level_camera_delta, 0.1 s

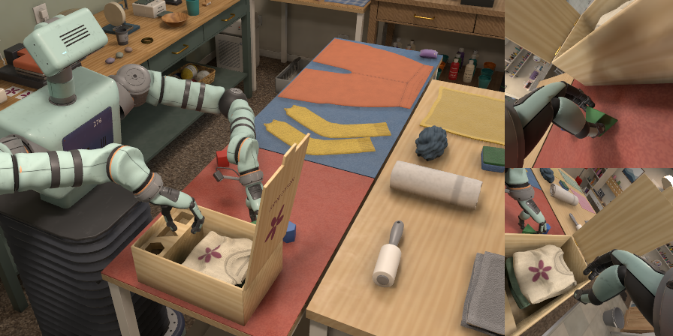R -168 781 881, 5 100 -1, 100 -5 -6, 30, tips 12 18 104, 18 60 105, 3 61 105. L -10 965 1085, 3 100 -4, -43 4 90, 32, tips 13 -15 104, 18 -59 105, 3 -61 106. Base. Camera 1004, -2 58 81, 100 3 0

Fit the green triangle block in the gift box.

R500500500500500500499t500500500i500500500m500500500 L500500500500500500485t500495499i500503500m500502499 B500500500
